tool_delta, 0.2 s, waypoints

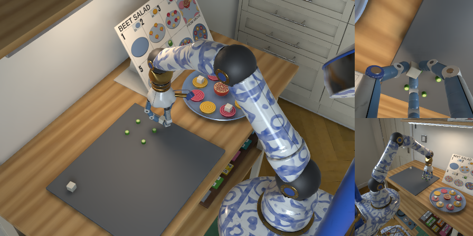R -48 1066 942, 0 100 -1, -57 -1 -82, 21, tips 0 -18 145, 17 9 146, -16 9 146. Base. Camera 1127, 0 75 66, 100 0 0

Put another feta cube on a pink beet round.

R503400499501500502485t500501499i495498498m505498498 B500500499
